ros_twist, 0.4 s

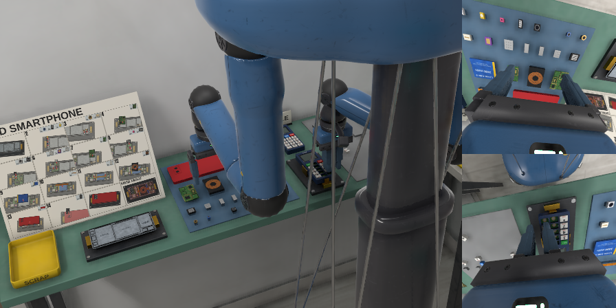R 310 -76 47, 0 0 -100, 0 100 0, 19. L 372 239 83, 0 0 -100, 0 100 0, 94. Base. Camera -842 538 1006, 79 -23 -57, -34 -94 -9

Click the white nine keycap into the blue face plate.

right_twist: {linear: {x: 0.001, y: -0.002, z: 0.020}, angular: {x: 0.00, y: 0.00, z: 0.00}}
right_gripper: {position: 0.019}
left_twist: {linear: {x: 0.000, y: 0.000, z: 0.000}, angular: {x: 0.00, y: 0.00, z: 0.00}}
left_gripper: {position: 0.094}
cmd_vel: {linear: {x: 0.000, y: 0.000}, angular: {z: 0.000}}
